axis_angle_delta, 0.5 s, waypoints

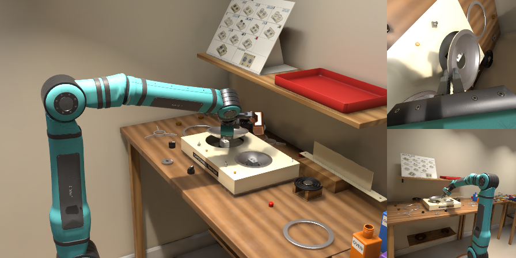R 673 -139 127, 48 39 -79, 61 49 61, 7. Base. Camera -606 -1194 826, 67 64 -38, 69 -72 -1

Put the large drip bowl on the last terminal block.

position: 0.3 1.3 -1.4; rotation: 0.35 -0.41 0.84 1.7; gripper: 0.0
base: 0.0 0.0 0.0
